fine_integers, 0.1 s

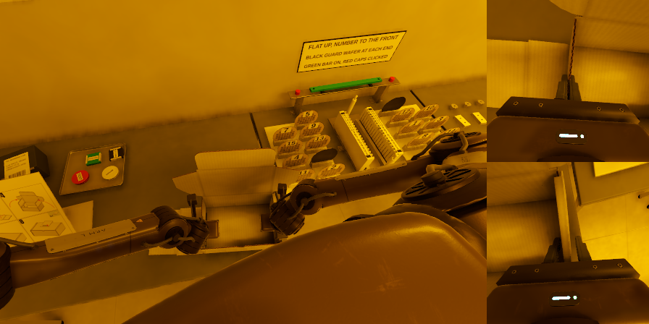R 294 -246 32, 22 -11 -97, -42 -91 0, 30. L 399 -40 30, 37 -18 -91, -41 -91 1, 2. Base. Camera 119 -32 787, 48 -26 -83, -47 -88 0
29417,-24557,3216,29882,-6645,3699,2964,39884,-4028,2960,29138,-6223,6215,232,0,0,0

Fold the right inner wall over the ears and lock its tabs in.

29209,-24915,3163,29894,-6655,3696,2964,39770,-4217,2813,29089,-6291,6423,8,14,35,0
